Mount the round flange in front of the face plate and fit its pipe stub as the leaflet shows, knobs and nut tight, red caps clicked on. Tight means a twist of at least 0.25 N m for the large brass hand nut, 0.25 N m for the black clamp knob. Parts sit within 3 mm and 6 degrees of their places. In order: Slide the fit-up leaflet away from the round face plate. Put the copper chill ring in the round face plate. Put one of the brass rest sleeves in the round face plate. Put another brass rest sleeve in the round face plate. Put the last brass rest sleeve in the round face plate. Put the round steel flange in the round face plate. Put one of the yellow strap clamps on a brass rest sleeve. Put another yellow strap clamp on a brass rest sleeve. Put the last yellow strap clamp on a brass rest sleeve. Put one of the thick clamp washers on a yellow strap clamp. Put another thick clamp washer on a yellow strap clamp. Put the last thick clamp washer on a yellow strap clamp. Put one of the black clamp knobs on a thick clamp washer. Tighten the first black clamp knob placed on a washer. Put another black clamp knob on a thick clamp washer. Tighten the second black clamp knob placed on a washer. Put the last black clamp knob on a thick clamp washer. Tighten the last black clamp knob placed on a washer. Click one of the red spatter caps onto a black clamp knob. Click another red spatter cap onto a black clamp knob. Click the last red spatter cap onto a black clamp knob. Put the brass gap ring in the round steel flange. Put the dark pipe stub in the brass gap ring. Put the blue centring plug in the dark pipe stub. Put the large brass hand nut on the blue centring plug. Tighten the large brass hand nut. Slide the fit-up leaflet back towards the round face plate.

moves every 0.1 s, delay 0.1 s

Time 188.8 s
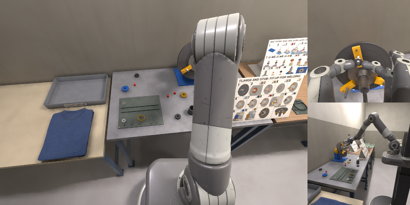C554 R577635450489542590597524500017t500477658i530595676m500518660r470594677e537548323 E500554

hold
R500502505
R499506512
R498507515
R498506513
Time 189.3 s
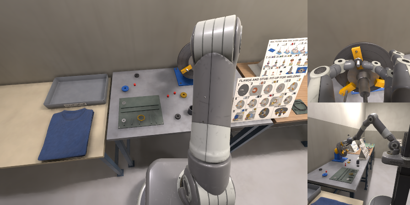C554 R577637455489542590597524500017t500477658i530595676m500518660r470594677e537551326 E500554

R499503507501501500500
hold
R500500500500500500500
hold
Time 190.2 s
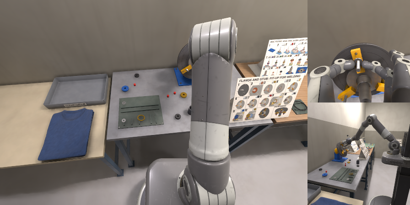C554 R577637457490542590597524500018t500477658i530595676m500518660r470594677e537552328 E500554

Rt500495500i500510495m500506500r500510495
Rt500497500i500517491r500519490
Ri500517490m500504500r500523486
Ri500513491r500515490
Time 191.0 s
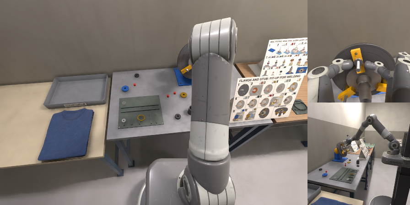C554 R577637456490542590597524500029t500473658i530614666m500525660r470622660e537552327 E500554

R500490479i500505496r500504496
R497490480498500499500i500505496r500503497
R489492482495499498500i500505496r500503497
R479493483492498497500i500505496r500503497
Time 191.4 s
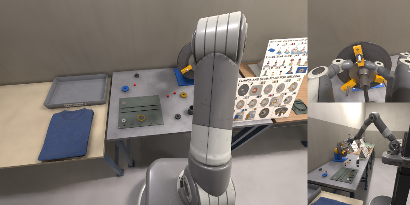C554 R575633447490545589597522500029t500473658i530618663m500525660r470619662e536545319 E500554

R469495483489497495500i500505496r500503497
R461498485486497494500i500505496r500506495
R459500487485496493500e483490481
R461502489486496493500r500505496e478496488
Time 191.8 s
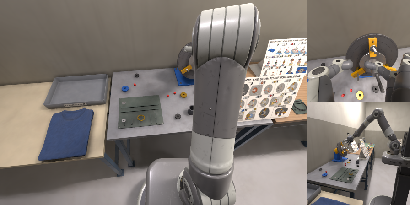C554 R559632440491561579599514501029t500473658i530623658m500525660r470622660e531538309 E500554

R462505491486496493500i500502498r500503497e475500493
R460508491486495494500e471504498
R457511490485494494500
R455514488484494493500
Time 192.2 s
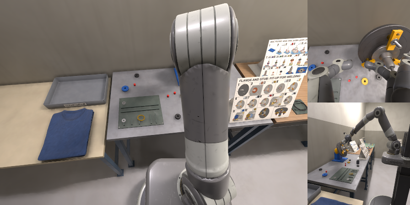C554 R542636435492577564600505507029t500473658i530623659m500525660r470624657e518539307 E500554

R454516488484494493500
R454518488484494494500
R455520488484494494500
R455521487486493495500
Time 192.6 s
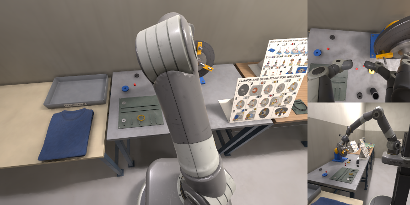C554 R522644429495590544599498515029t500473658i530623659m500525660r470625657e504546309 E500554

R455522486487493496500
R457523485487493496500
R458524485488493497500
R457525485489494498500e479519506
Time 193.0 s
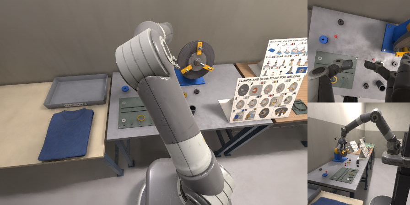C554 R503654422497597526596496526029t500473658i530623659m500525660r470625657e494553311 E500554

R459525485491494498500e479520505
R459525485492493498500
R459525484492494498500
R460526484493495499500
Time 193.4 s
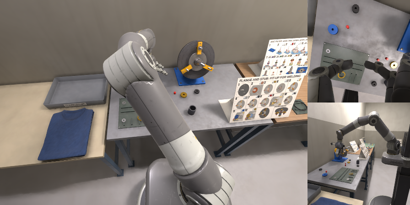C554 R484665414499599513593497535029t500473658i530623659m500525660r470625657e485561313 E500554

R460527484494494499500
R460527483494494499500
R461528483495495500500
R462529484496496500500
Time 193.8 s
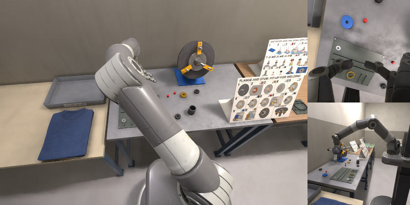C554 R467677407500600504590499543029t500473658i530623659m500525660r470625657e479569314 E500554

R463529484497496500500
R465531485498496500500
R468533486499496500500
R475533489
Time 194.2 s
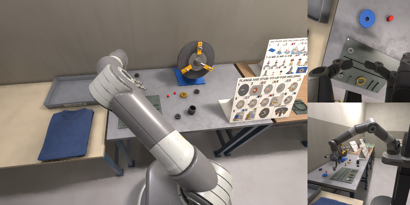C554 R451691400501600500587499549029t500473658i530623659m500525660r470625657e472579314 E500554

R484530493500499501500
R493523498500499501500e494514503
R498515499e495510501
R500508500
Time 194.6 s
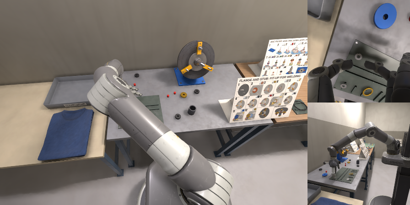C554 R446702398500600499587500550029t500473658i530623659m500525660r470625657e468585314 E500554

R501503500
R501501500
hold
hold
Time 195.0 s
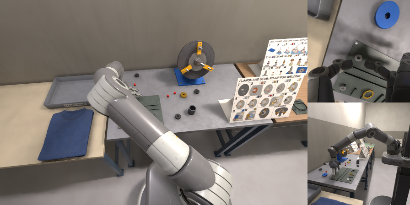C554 R446703398500600500587500550029t500473658i530623659m500525660r470625657e468586314 E500554

R501508500
R501516500
R501517500
R500512500
